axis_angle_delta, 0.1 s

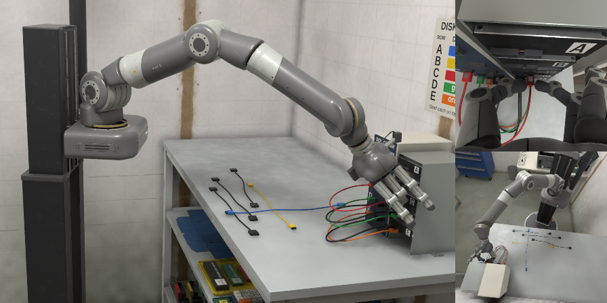R 866 -264 137, 60 19 -78, 29 -96 -1, 13, tips 0 -20 158, 30 109 170, 0 17 161, -30 108 170. Base. Camera 431 -1663 613, 0 97 -26, 100 1 5

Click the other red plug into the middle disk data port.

position: -0.4 -0.1 0.0; rotation: 0.51 -0.71 0.49 1.0; thumb: 0.0 0.1 -0.1; index: 0.0 1.2 -0.9; middle: 0.0 0.0 0.0; ring: 0.0 1.3 -1.0
base: 0.0 0.0 0.0
